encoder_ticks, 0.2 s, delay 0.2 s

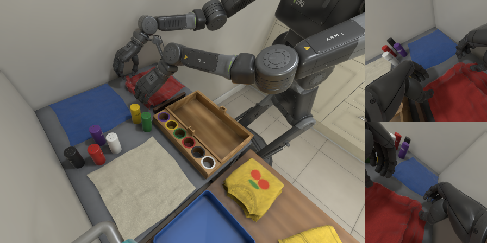R joints 43 14 -20 51 42 -49 -23, 659 -206 68, 11 9 -99, 91 38 14, 34, tips 14 23 124, 21 72 125, 4 71 125, -13 72 122, -28 74 109. L joints 63 -1 -84 50 36 -55 90, 602 -74 69, 0 -33 -94, -95 -31 11, 34, tips 15 -23 124, 21 -72 125, 4 -71 125, -13 -72 122, -28 -74 109. Torso joints 398. Base. Camera 675 500 608, -25 -57 -78, -95 30 8
2542,2213,1825,2632,2530,1490,1781,34,14,23,124,21,72,125,4,71,125,-13,72,122,-28,74,109,2768,2034,1089,2619,2453,1425,3075,34,15,-23,124,21,-72,125,4,-71,125,-13,-72,122,-28,-74,109,398,0,0,2048

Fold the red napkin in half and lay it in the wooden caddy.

2539,2231,1819,2678,2511,1437,1817,44,15,17,124,21,77,125,4,77,125,-13,78,122,-27,80,109,2783,2052,1053,2690,2430,1394,3122,44,15,-16,124,21,-77,125,4,-77,125,-13,-78,122,-28,-79,109,398,0,0,2048
